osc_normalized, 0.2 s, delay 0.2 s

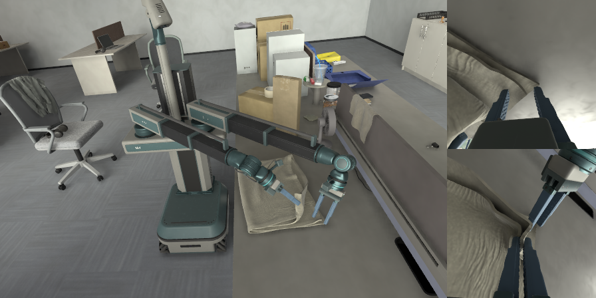R 639 604 74, 15 71 -68, 84 27 47, 5. L 679 693 23, 26 -36 -90, 65 75 -11, 38. Camera 1442 432 848, -84 -10 -53, -5 99 -10

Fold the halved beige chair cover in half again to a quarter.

[0.000, 0.000, 0.000, 0.000, 0.000, 0.000, 1.00, -0.013, -0.012, -0.003, -0.004, -0.004, 0.001, 0.55]
